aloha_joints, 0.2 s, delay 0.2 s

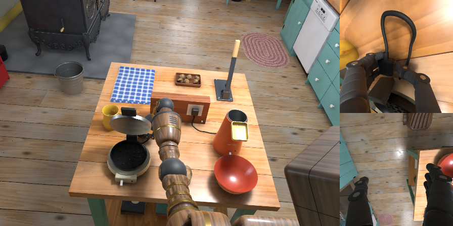R joints -7 143 118 -42 61 109, 435 -370 319, 0 0 -100, 0 100 0, 126, tips 0 -75 145, 23 74 147, 0 74 147, -23 74 147. L joints 59 8 34 -18 -89 56, 736 415 28, 3 38 -92, -46 -82 -35, 30, tips 0 3 141, 23 -35 146, 0 -45 147, -23 -43 147. Torso joints 781. Camera -121 341 1054, 71 -3 -71, 4 -100 8
[1.024, 0.137, 0.596, -0.313, -1.550, 0.971, 0.24, 0.000, 0.003, 0.141, 0.023, -0.035, 0.146, 0.000, -0.045, 0.147, -0.023, -0.043, 0.147, -0.115, 2.504, 2.066, -0.740, 1.070, 1.898, 1.00, 0.000, -0.075, 0.145, 0.023, 0.074, 0.147, 0.000, 0.074, 0.147, -0.023, 0.074, 0.147, 0.781]

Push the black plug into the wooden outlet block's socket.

[0.974, 0.101, 0.743, -0.409, -1.593, 0.865, 0.12, 0.000, -0.020, 0.125, 0.023, -0.016, 0.142, 0.000, -0.025, 0.145, -0.023, -0.025, 0.145, -0.114, 2.500, 2.066, -0.743, 1.072, 1.900, 1.00, 0.000, -0.075, 0.145, 0.023, 0.074, 0.147, 0.000, 0.074, 0.147, -0.023, 0.074, 0.147, 0.781]
